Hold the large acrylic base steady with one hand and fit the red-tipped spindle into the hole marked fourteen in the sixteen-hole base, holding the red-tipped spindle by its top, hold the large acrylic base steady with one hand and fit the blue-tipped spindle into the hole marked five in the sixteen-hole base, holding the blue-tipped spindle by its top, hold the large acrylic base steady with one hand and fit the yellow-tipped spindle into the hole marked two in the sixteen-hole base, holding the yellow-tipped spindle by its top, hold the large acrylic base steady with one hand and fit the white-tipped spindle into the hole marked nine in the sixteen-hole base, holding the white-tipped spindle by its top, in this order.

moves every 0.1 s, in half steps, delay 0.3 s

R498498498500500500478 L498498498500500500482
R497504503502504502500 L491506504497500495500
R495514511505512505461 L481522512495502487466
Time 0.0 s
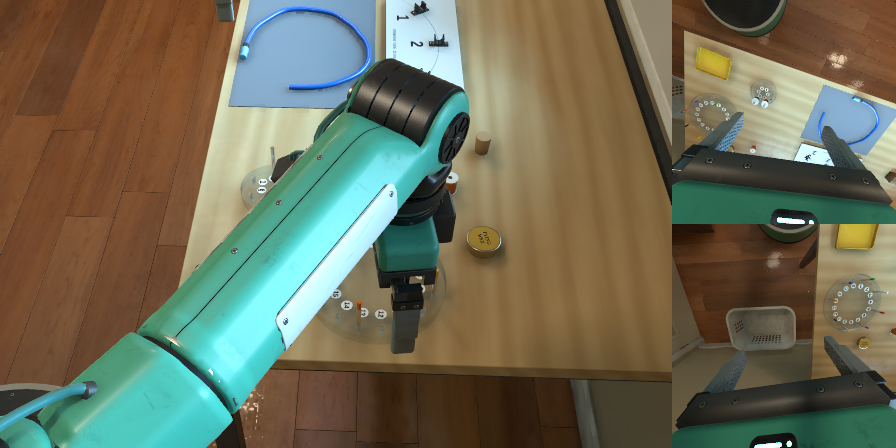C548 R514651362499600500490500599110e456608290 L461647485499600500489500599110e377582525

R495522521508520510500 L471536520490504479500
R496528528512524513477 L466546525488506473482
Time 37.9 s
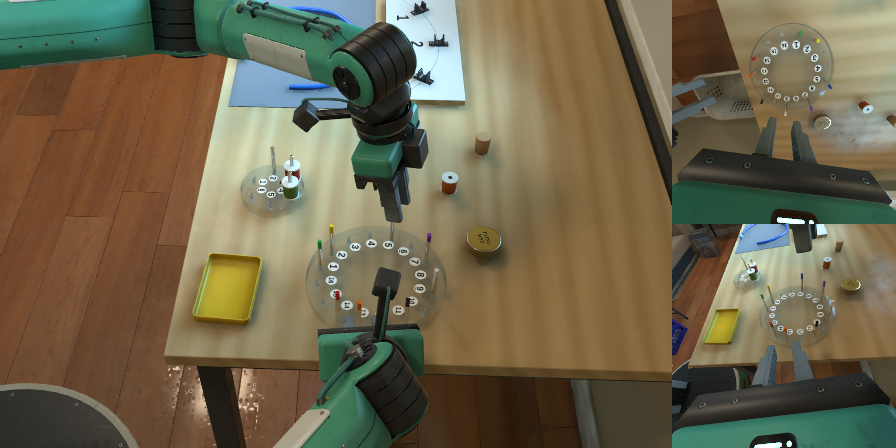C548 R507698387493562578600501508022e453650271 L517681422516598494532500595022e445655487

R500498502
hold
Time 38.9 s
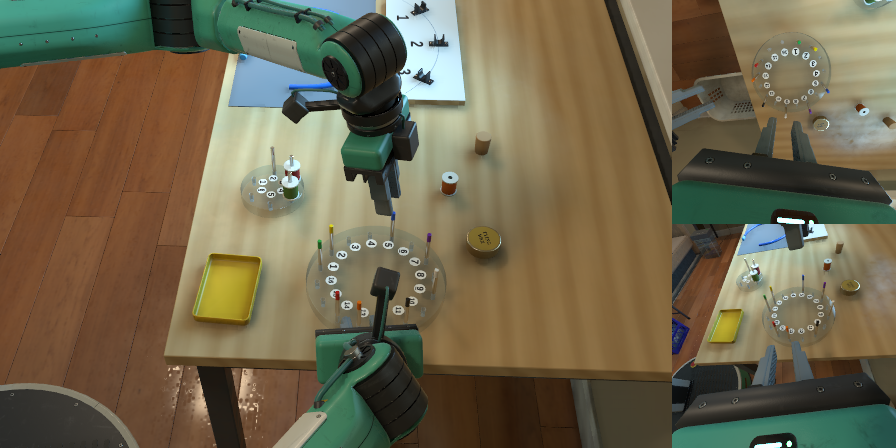C548 R507698386493562578600501508022e453650271 L516680422516599494532501595022e445655487

hold
hold
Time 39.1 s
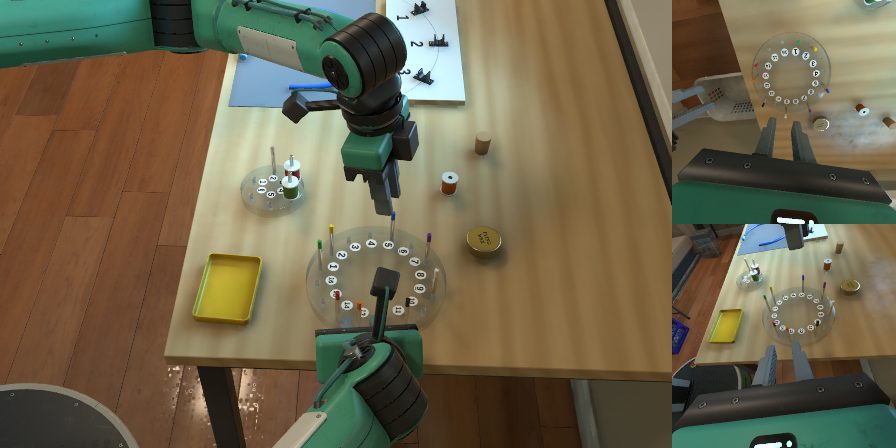C548 R507698386493562578600501508022e453650271 L516680422516599494532501595022e445655487

hold
hold
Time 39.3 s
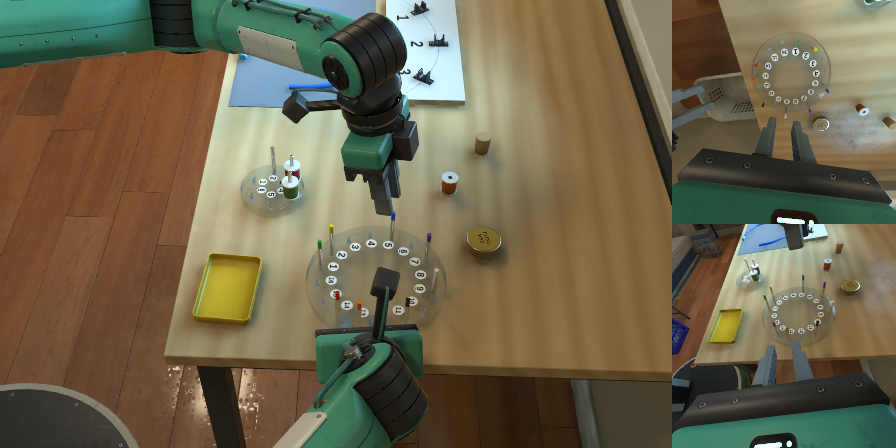C548 R507698386493562578600501508022e453650271 L516680422516599494532501595022e445655487

hold
hold
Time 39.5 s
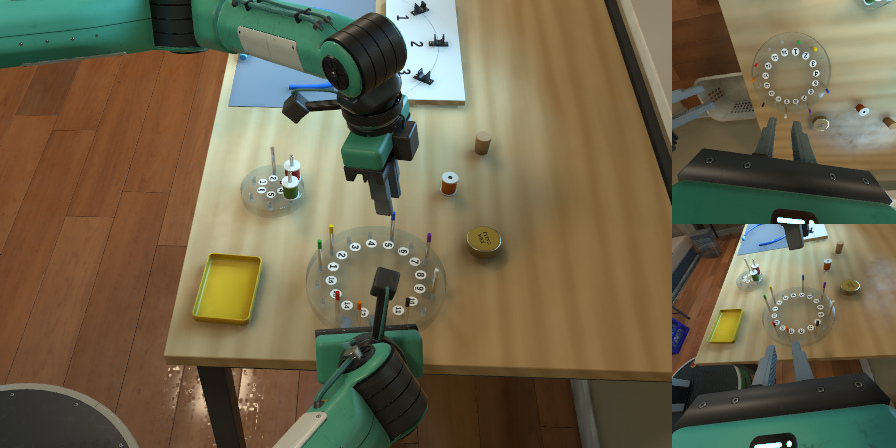C548 R507698386493562578600501508022e453650271 L516680422516599494532501595022e445655487

done
